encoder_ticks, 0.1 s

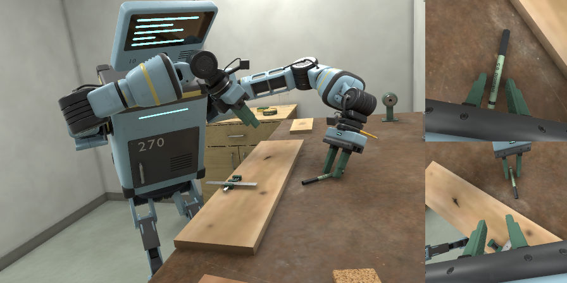R joints 129 5 -79 83 -75 68 -10, 472 159 192, 0 57 -82, 100 0 1, 34. L joints -43 123 55 79 -45 69 -85, 552 356 16, -2 -49 -87, -100 4 1, 34. Torso joints 393. Camera 1264 -264 370, -91 35 -24, 39 91 -14
3511,2100,1145,2994,1195,2824,1932,34,1557,3448,2679,2945,1535,2837,1081,34,393

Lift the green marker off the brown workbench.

3511,2100,1145,2994,1195,2824,1932,34,1556,3449,2679,2944,1536,2838,1081,0,393
